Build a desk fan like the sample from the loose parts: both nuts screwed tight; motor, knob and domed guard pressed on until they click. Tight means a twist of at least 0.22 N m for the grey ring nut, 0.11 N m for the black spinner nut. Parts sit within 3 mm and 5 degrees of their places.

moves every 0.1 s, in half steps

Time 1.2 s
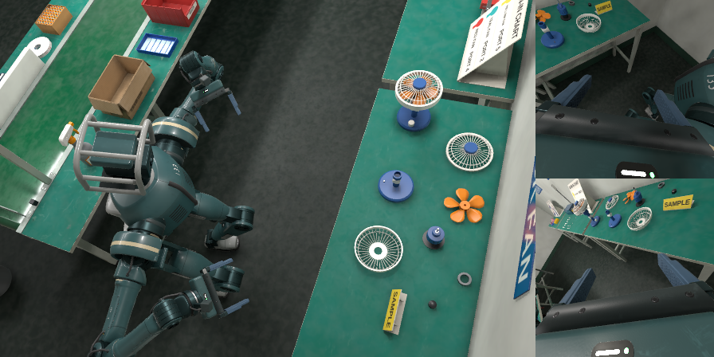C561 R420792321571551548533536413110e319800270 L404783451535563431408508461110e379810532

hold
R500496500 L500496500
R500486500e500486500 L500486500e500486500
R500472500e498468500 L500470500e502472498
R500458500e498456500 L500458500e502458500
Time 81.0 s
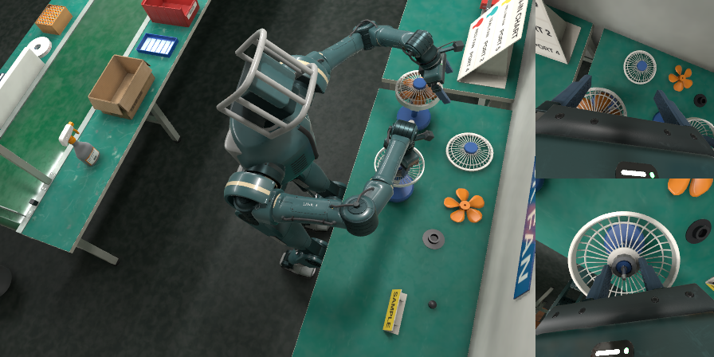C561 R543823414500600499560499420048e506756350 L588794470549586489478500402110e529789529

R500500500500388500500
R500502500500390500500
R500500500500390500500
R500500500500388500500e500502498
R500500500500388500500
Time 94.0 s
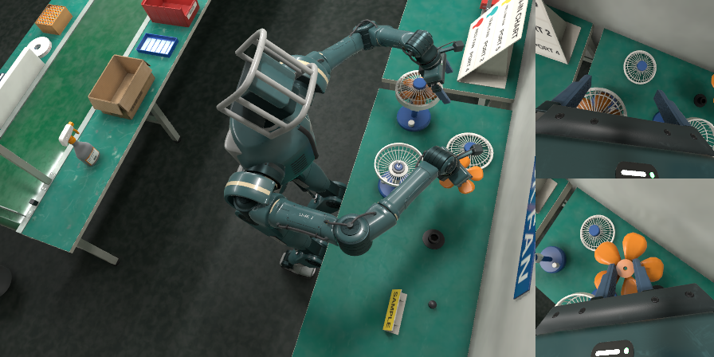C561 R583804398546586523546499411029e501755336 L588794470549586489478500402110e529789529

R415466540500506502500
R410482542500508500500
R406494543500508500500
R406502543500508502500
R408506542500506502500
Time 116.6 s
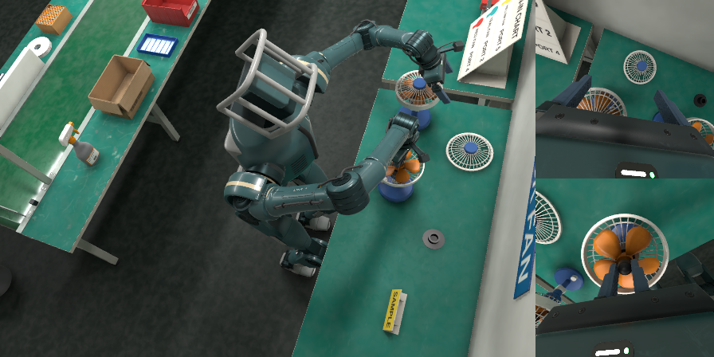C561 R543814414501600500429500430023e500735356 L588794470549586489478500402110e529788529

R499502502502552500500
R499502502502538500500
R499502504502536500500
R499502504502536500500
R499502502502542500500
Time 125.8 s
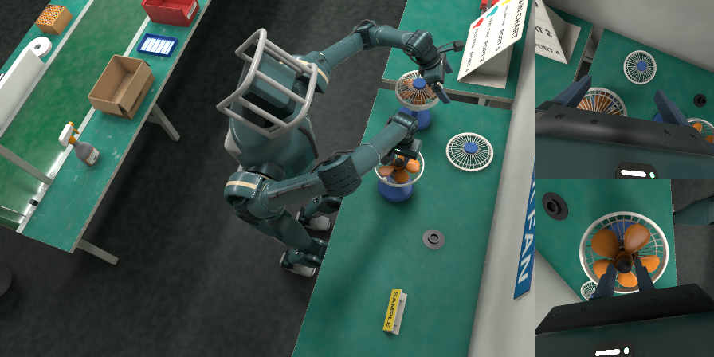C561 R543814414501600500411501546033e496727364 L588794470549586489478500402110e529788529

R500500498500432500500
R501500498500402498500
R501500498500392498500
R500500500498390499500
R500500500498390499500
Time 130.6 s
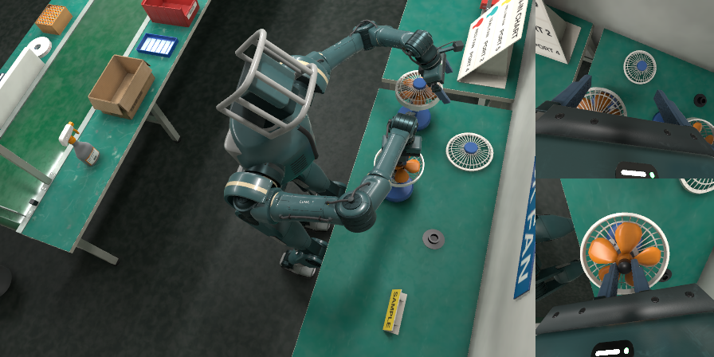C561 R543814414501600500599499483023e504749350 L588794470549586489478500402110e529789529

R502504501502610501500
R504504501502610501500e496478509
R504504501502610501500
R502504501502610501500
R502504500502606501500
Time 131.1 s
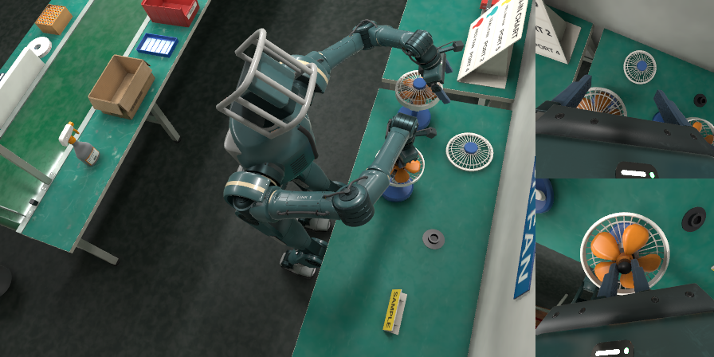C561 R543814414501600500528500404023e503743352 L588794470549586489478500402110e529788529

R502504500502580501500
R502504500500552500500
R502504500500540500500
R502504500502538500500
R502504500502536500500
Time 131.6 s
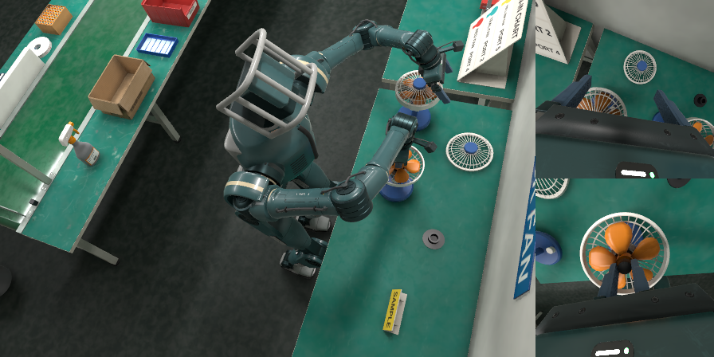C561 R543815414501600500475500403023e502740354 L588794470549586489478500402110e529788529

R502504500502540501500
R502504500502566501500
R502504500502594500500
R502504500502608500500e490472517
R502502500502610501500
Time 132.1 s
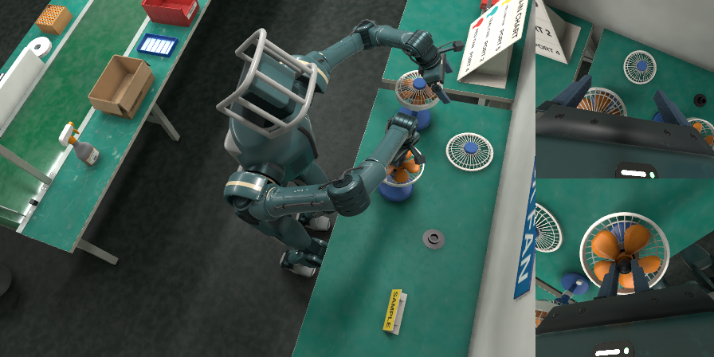C561 R543815415501600500419501441023e501736356 L588794470549586489478500402110e529788529

R501502498502610501500
R501502498502610500500
R500500500500610500500
R500500500500602502500
R500498500500564500500
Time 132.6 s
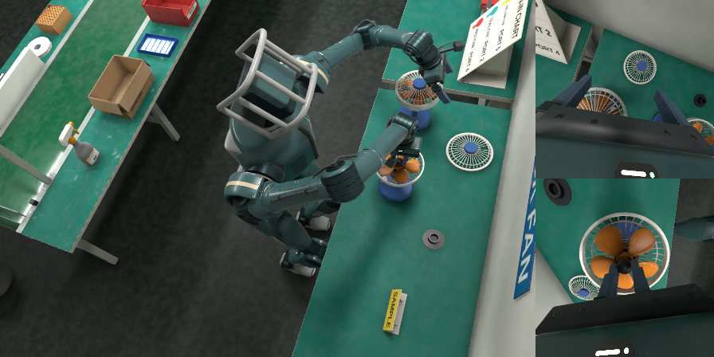C561 R543815414501600500406501535023e498729362 L588794470549586489478500402110e529788529

R500498500500524500500
hold
hold
hold
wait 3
R500496500500500500515
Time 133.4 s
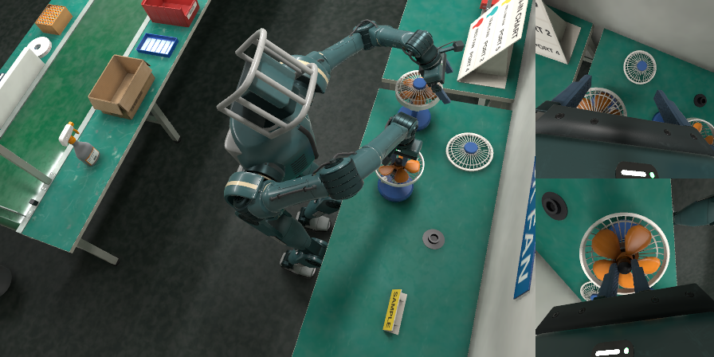C561 R543815414501600500411501545023e497728363 L588794470549586489478500402110e529788529

R500496500500500500509
hold
hold
R500502498500476500500
R500502498500432498500
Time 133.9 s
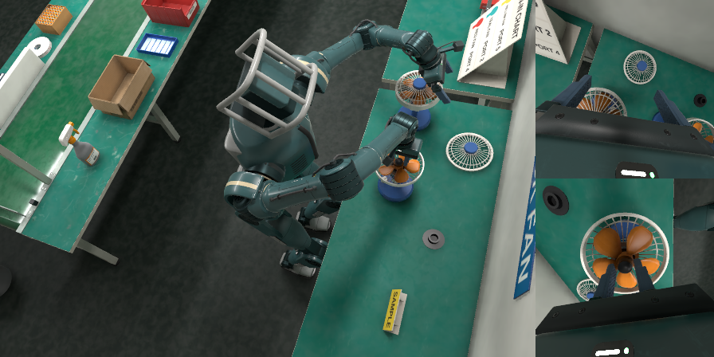C561 R543814414501600500406501533032e497728362 L588794470549586489478500402110e529788529

R500500498500402498500
R500500500500392498500
R500500500498390499500
R502500500498390499500
R502500500498390499500
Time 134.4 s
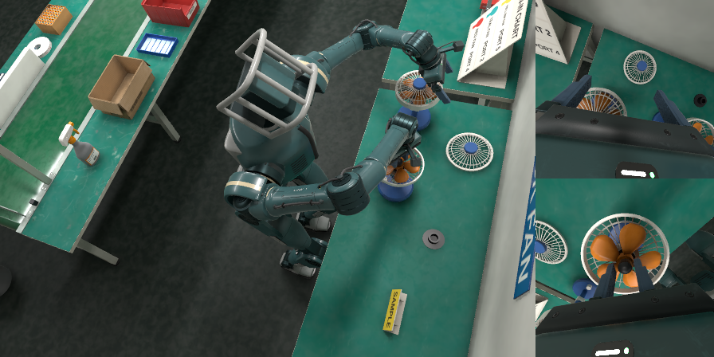C561 R543814414501600500421501439032e500735356 L588794470549586489478500402110e529788529

R500502500498390499500
R500500500498390500500
R500500500500390500500e508522490
R502500500500390498500
R500500500500390498500
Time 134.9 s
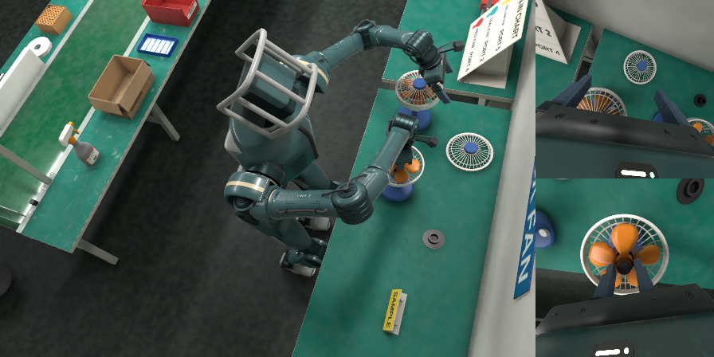C561 R543814414501600500511500401032e503742353 L588794470549586489478500402110e529788529

R500500500500390498500
R500500500500390498500
R500502500498390499500
R500502502498390499500
R500500502498390499500e503514497
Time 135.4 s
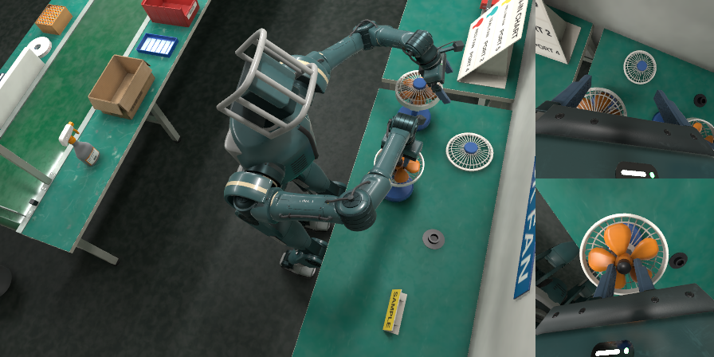C561 R543814415501600500590499457032e504748350 L588794470549586489478500402110e529788529

R500500500500390498500
R498500500500390500500
R498500499498390500500
R500500500498390499500
R500500500500390498500
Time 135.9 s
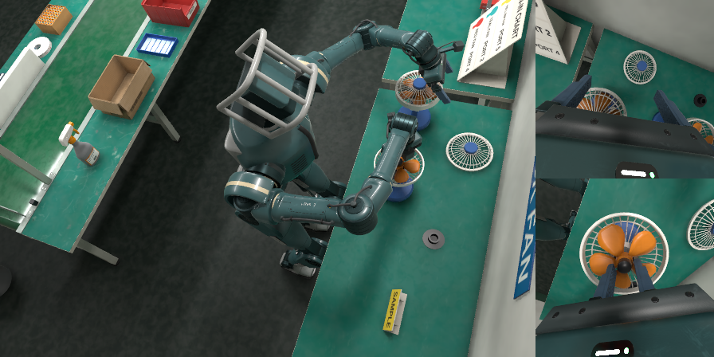C561 R543814415501600500589499545032e505753349 L588794470549586489478500402110e529788529

R498500500500390500500e501508498
R500500498498390499500
R500500500498390499500
R500502500500390498500
R500500500500414500500
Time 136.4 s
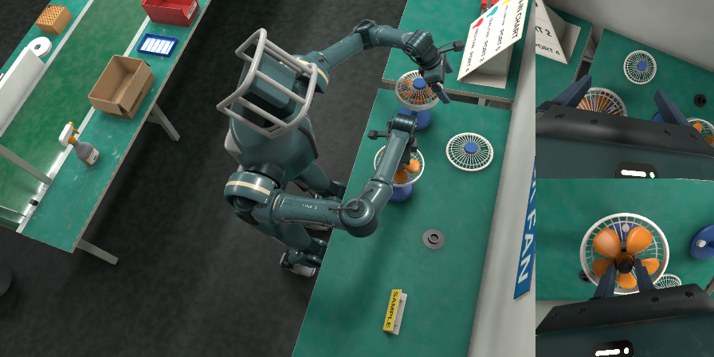C561 R543814415501600500501499600032e506756348 L588794470549586489478500402110e529788529

R500500498500458500500
hold
hold
R500500500500500500481
hold
hold
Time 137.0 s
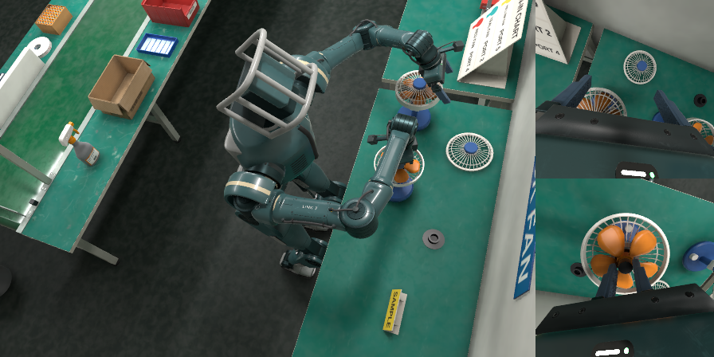C561 R543814415501600501490499600024e506757348 L588794470549586489478500402110e529788529

hold
hold
hold
hold
hold
R500502500500544500500
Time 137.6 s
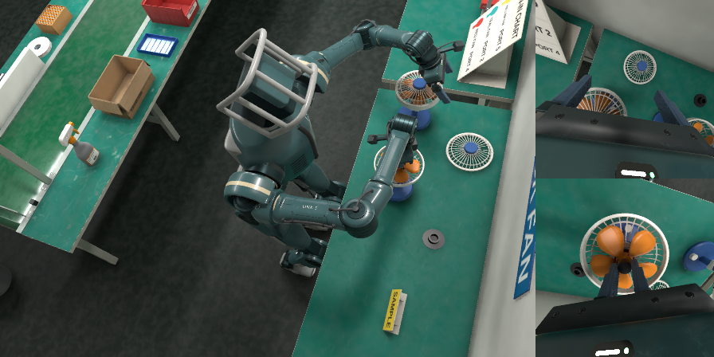C561 R543814415501600501490499600023e506757348 L588794470549586489478500402110e529788529

R500502500500588502500
R500504500500608502500
R502504500500608502500
R502504500502608501500e497482503
R502504500502608500500
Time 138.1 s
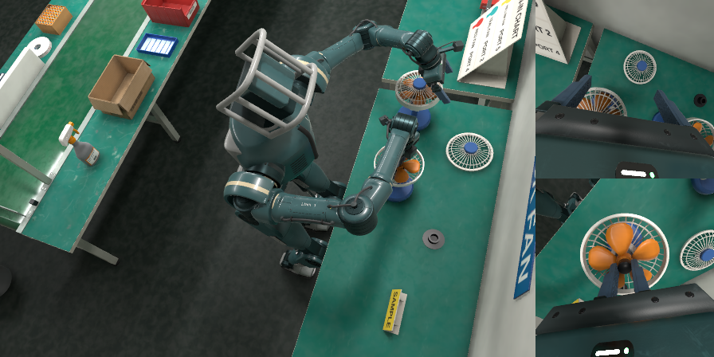C561 R543814415501600500579499561023e505754349 L588794470549586489478500402110e529788529

R502504500500608500500
R502504500500608502500
R502504500502608501500
R502504500502608500500
R502504500500608500500
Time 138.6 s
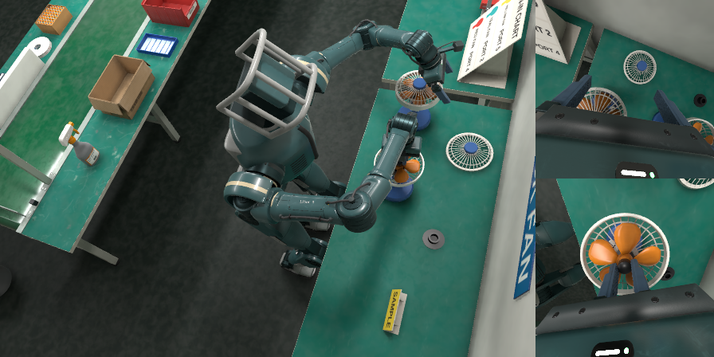C561 R543815415501600500595499467023e505750350 L588794470549586489478500402110e529788529

R502504500500608502500
R502504500502608501500
R501504498502606501500e493476506
R502504500502606501500
R502504500500608502500
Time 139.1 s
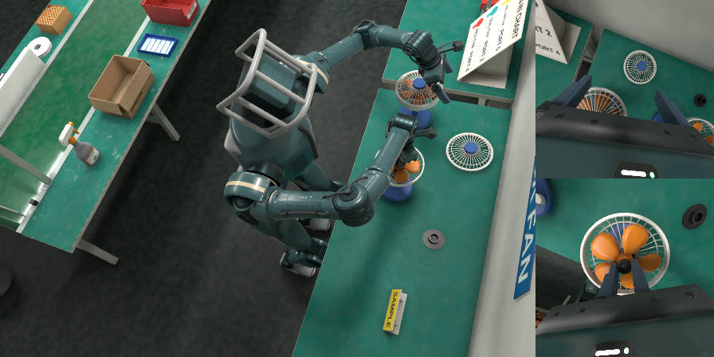C561 R543815415501600500534500406023e503744352 L588794470549586489478500402110e529789529

R501504498502608501500
R501504498502608501500
R502504500502608501500
R500504500502608500500
R500506500502608500500
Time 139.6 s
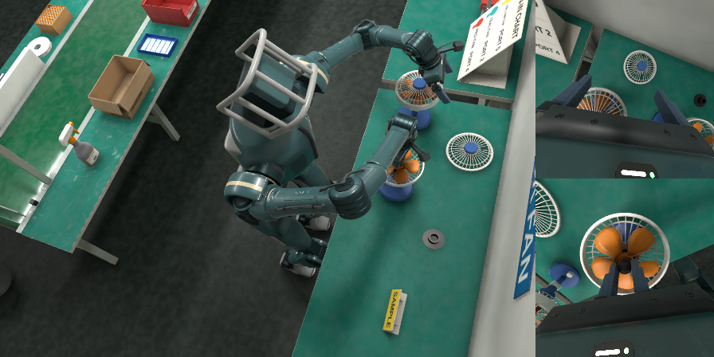C561 R543815414501600500432501427023e502738354 L588794470549586489478500402110e529789529

R500506500502608501500
R500508500502608501500
R500508500500604502500
R500508500500582502500
R500508500500558500500
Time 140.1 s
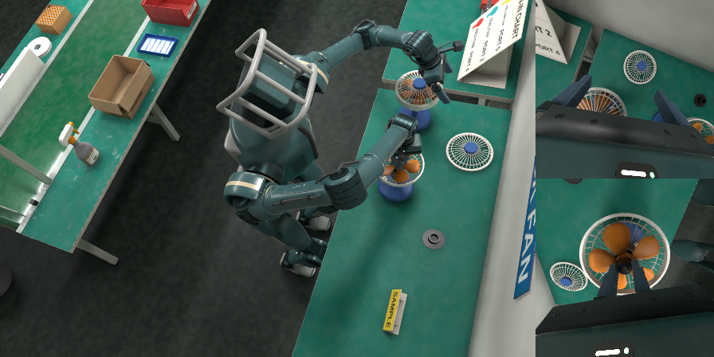C561 R543815414501600500400501502024e499733358 L588794470549586489478500402110e529789529

R500506500500532500500
hold
R500506500
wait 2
R500502500
R500498500500500500514
hold
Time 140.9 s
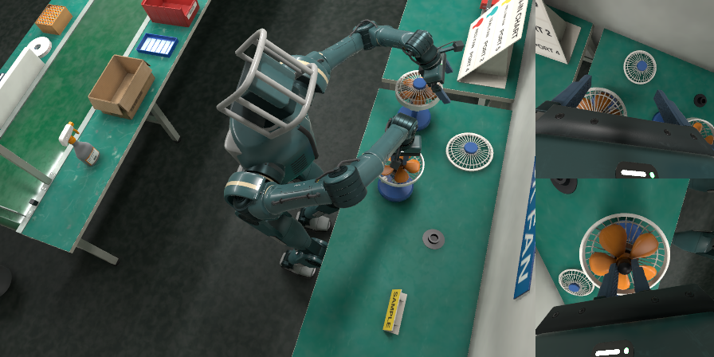C561 R543815414501600500401501511025e499732359 L588794470549586489478500402110e529789529

hold
hold
R500500500500494500500
R500500500500454500500
R500500500500412500500
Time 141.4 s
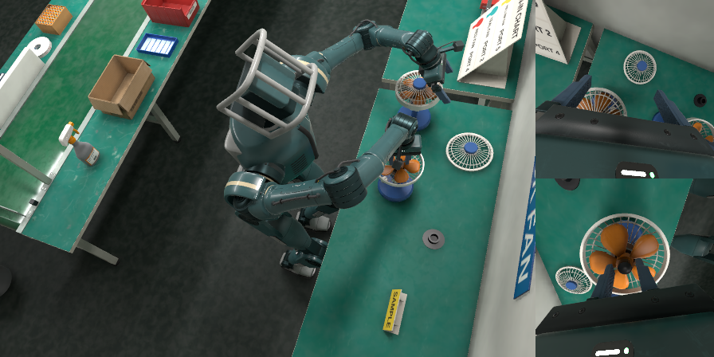C561 R543815414501600500400501498038e499733358 L588794470549586489478500402110e529789529

R500500500500392498500
R500500500500396498500
R500500500498434499500
R501500498498476499500
R500500500500496500500
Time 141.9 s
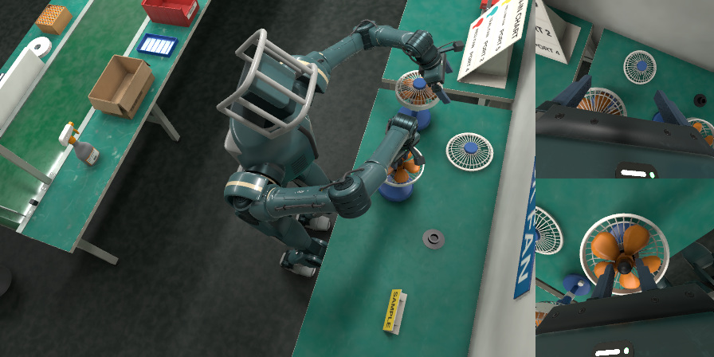C561 R543815414501600500424501435038e501738355 L588794470549586489478500402110e529789529

hold
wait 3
R500502500
hold
hold
hold
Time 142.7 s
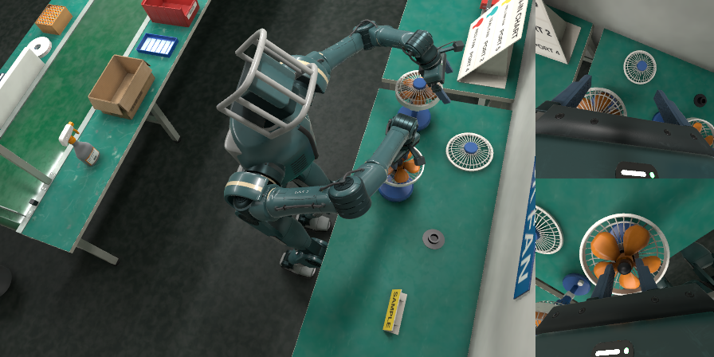C561 R543815414501600500424501435038e501738355 L588794470549586489478500402110e529789529

Le498488507
Le494468516
Le491456521
L500498500e490456519
Le490458517
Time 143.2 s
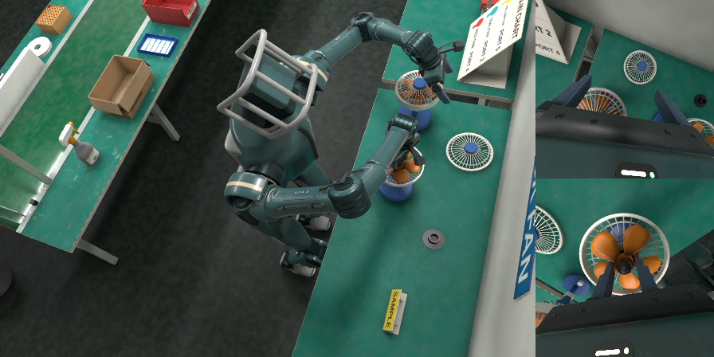C561 R543815414501600500424501435038e501738355 L588794470549586489478500402110e527781533

Re499494502 Le489460515
Le491464513
Le492466510
Le493468506
Re500496500 Le493468506
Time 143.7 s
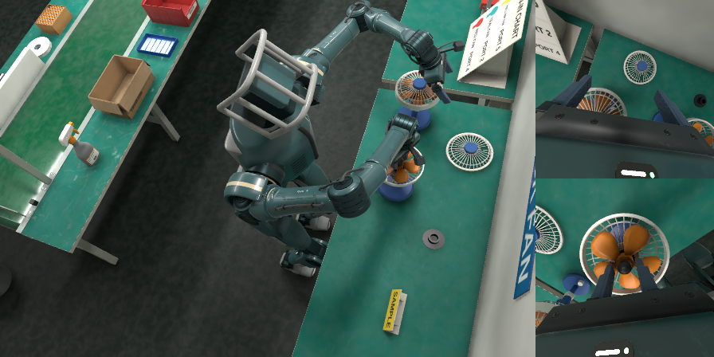C561 R543815414501600500424501435038e501737355 L588794470549586489478500402110e525772536

R500502500 Le489464507
L500500500502500500500e491466506
Le495476503
L500500500e493474504
Le491472504
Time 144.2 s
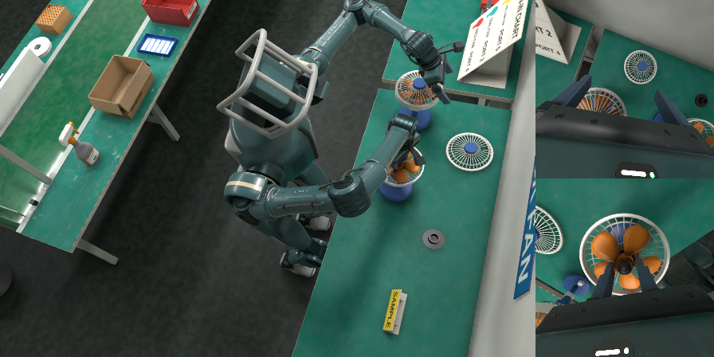C561 R543815414501600500424501435038e501737355 L588794470549586490478501402110e523764537

Le491472504
Le492472502
Le492474502
Le492470500
Le492472500
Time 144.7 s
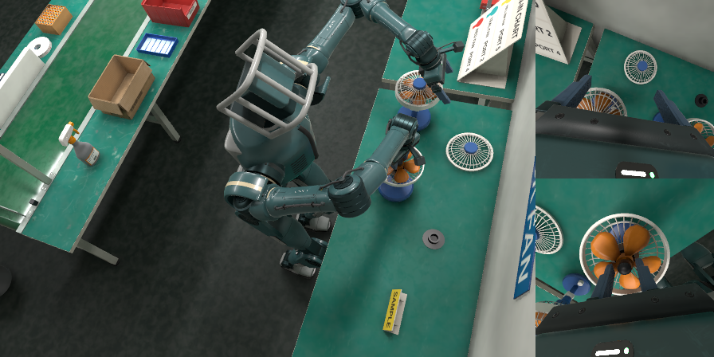C561 R543815414501600500424501435038e501737355 L588794470549586489478500402110e521756538

L499498502
L499500502
hold
hold
hold
R500480498 L507512486500498500495
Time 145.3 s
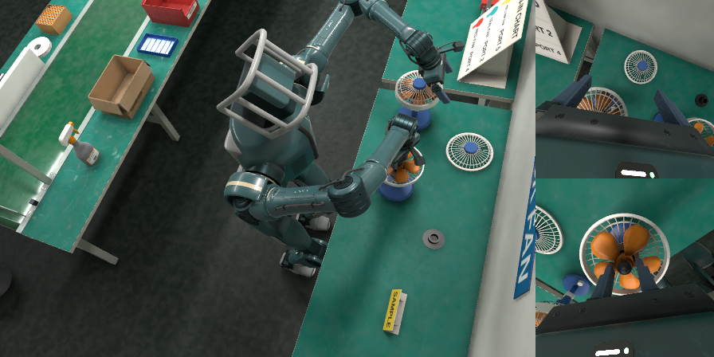C561 R543815414501600500424501435038e501737355 L588794470549586489478500402110e520755538

R499456496500498500500 L515528469498496500486
R501432481497492497500 L523546455498494500500
R502420467492486492500 L528560449500490500487
R501422454489484490500 L531572444500488500500e551488439
R498434445489482490500 L531578444500488500488
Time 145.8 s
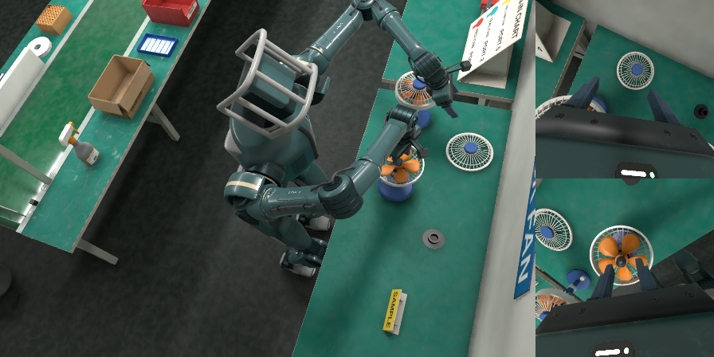C561 R543798408506600496430501429038e495729351 L594807459550586492485500401085e530752527

R499452424489480488500 L532580446500488500500
R501466407488478486500 L530584449498486500488
R500482395488478487500 L529586453498486500500
R499494391488478486500 L529588460500488500494
R499504393488476486500 L531584467500490500500e532530438
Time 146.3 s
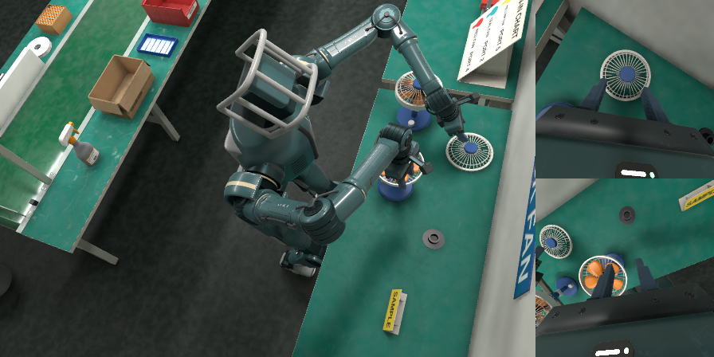C561 R543790383519597488446501416038e483725334 L603830446550587498497500400060e543758509

R500508395490476484500 L531576477
R499510393490478484500e438516427 L526556487
R500512395492478484500e435522430 L519538495500498498500
R500514397492478484500e433532431 L510518499
R500514397494478483500e429540434
